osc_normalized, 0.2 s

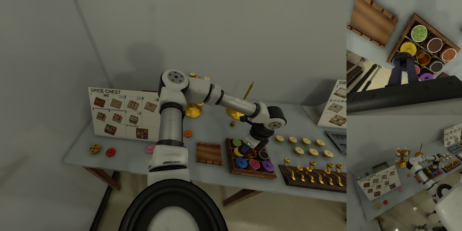R 539 -345 134, -1 0 -100, 61 -79 -1, 14. Base. Head 0 48. Camera 249 0 696, 67 0 -74, 0 -100 0

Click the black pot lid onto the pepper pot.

[0.010, -0.292, -0.006, 0.005, -0.004, 0.000, 1.00, 0.000, 0.000, 0.000, 0.000, 0.000]
